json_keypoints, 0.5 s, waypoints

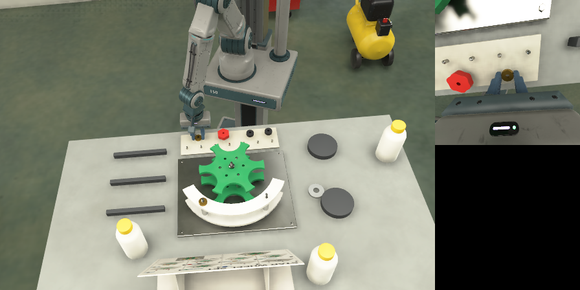R 407 -47 10, 0 0 -100, 37 -93 0, 27. Base. Camera 1306 450 1259, -56 -26 -79, -34 94 -7
{"arm": {"points": [407.3, -46.8, 129.6, 398.9, -25.1, 9.6, 416.1, -68.7, 9.6]}, "base": [0.0, 0.0, 0.000]}

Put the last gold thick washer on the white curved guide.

{"arm": {"points": [415.0, -36.1, 191.4, 411.5, -26.8, 71.4, 418.9, -45.5, 71.4]}}
